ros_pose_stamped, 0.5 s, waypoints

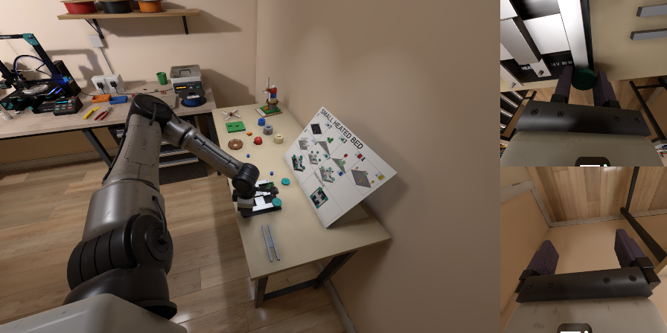R 351 -121 937, 0 0 -100, -1 100 0, 94. L 289 466 839, 0 0 -100, -37 -93 0, 36. Base. Head 73 45. Camera 184 78 1461, 21 68 -70, 96 -29 0
right_pose: {position: {x: 0.3508, y: -0.1210, z: 0.9374}, orientation: {x: -0.005, y: 1.000, z: -0.002, w: 0.001}}
right_gripper: {position: 0.0940}
left_pose: {position: {x: 0.2894, y: 0.4658, z: 0.8390}, orientation: {x: -0.982, y: 0.190, z: 0.001, w: 0.001}}
left_gripper: {position: 0.0364}
base: {forward: 0.0000, left: 0.0000, turn_left: 0.000}
head: {pan: 1.272, tilt: 0.780}

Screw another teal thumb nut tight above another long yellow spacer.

left_pose: {position: {x: 0.2895, y: 0.4658, z: 0.8390}, orientation: {x: -0.983, y: 0.186, z: 0.001, w: 0.001}}
left_gripper: {position: 0.0516}
base: {forward: -0.0001, left: 0.0000, turn_left: 0.000}
